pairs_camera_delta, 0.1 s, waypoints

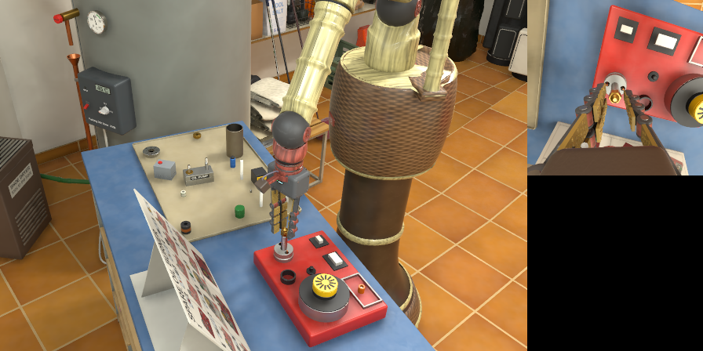R 53 127 1317, -2 82 58, 69 43 -58, 28. Base. Camera 997, 2 -82 -57

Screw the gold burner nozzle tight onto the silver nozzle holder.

position x=+0 y=+0 z=+0 rotation rx=+0.2 ry=+0.2 rz=+0.3 grip=-12 | base forward=+1 left=+0 turn_left=+0.0
